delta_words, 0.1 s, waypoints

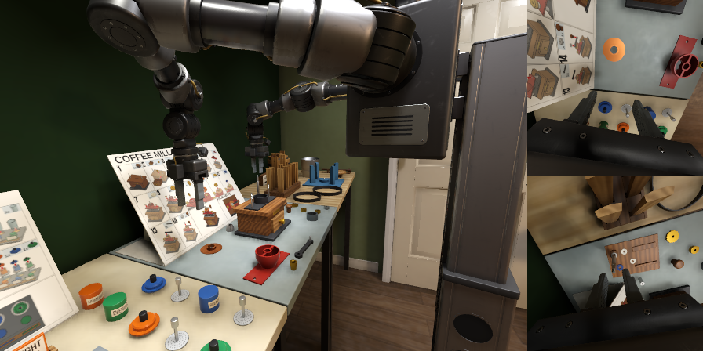R -39 208 1182, 0 100 0, 88 0 -47, 26. L -210 195 633, 0 100 0, 85 0 -53, 63. Base. Camera 1227, -1 19 98, 100 4 0

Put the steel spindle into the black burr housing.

R left 2 down 16 away 1 L right 1 away 1 ccw 1 B500500499
